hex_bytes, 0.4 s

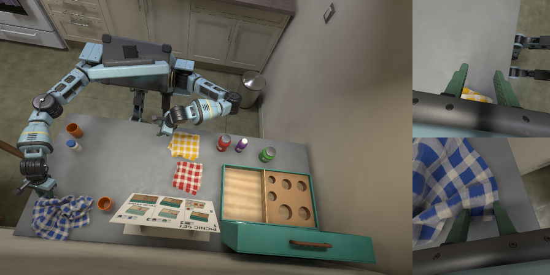R -636 1095 161, -10 89 -44, -97 0 22, 40. L -118 968 492, -48 88 6, 11 -1 99, 44. Base. Camera 1111, 12 90 43, 99 -13 0

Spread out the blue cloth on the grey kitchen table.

7FF80080080280D801B1380080080080080080098C800800800
